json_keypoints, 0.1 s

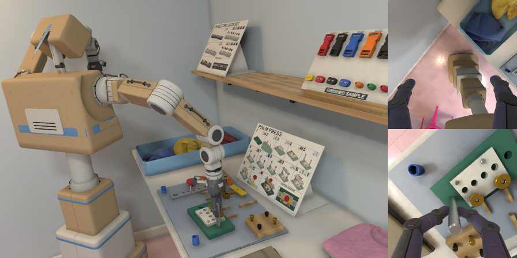R 3 -649 856, 0 0 -100, 99 13 0, 10, tips 0 -12 145, 0 14 146. L 377 159 1252, 0 0 -100, 0 -100 0, 126, tips 0 75 146, 0 -74 147. Base. Camera -887 -1043 1497, 85 43 -30, 42 -90 -10
{"right": {"points": [3.0, -648.7, 976.2, -11.8, -650.8, 856.2, 17.8, -647.0, 856.2], "thumb": [0.0, -12.2, 145.3], "index": [0.0, 14.2, 145.9]}, "left": {"points": [377.0, 158.8, 1372.0, 376.8, 85.9, 1251.9, 376.8, 232.0, 1252.1], "thumb": [0.0, 74.6, 146.0], "index": [0.0, -74.0, 146.6]}, "base": [0.0, 0.0, 0.000]}

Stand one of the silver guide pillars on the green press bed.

{"right": {"points": [3.0, -648.7, 976.8, -13.7, -651.0, 856.8, 19.9, -646.7, 856.8], "thumb": [0.0, -15.7, 145.5], "index": [0.0, 17.5, 146.1]}, "left": {"points": [377.0, 159.1, 1371.9, 376.8, 86.1, 1251.9, 376.8, 232.2, 1252.0]}}
